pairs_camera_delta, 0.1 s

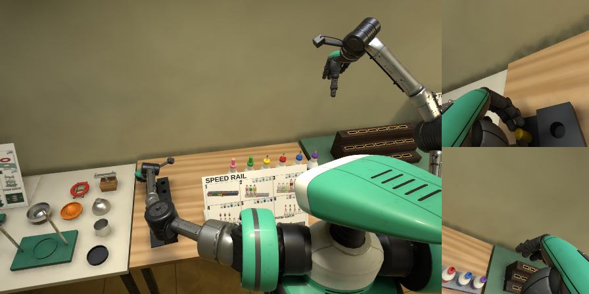R 353 -204 904, 1 75 66, 10 -65 75, 96, tips 15 -12 123, 21 106 124, 4 106 125, -13 107 122, -28 104 102. L -335 173 1334, 0 75 66, 59 54 -61, 19, tips 15 -29 124, 24 -63 125, 7 -63 125, -10 -40 66, -21 -39 60. Base. Camera 1049, 0 -75 -66

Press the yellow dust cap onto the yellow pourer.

R: position x=+0 y=+0 z=+0 | L: position x=+0 y=+1 z=+1 rotation rx=+0.0 ry=-0.1 rz=+0.1 grip=-6 thumb thumb_x=+0 thumb_y=-3 thumb_z=+0 index index_x=+0 index_y=+4 index_z=+0 middle middle_x=+0 middle_y=+5 middle_z=+0 ring ring_x=+0 ring_y=+0 ring_z=+0 little little_x=+1 little_y=+0 little_z=-1 | base forward=+0 left=+0 turn_left=+0.0
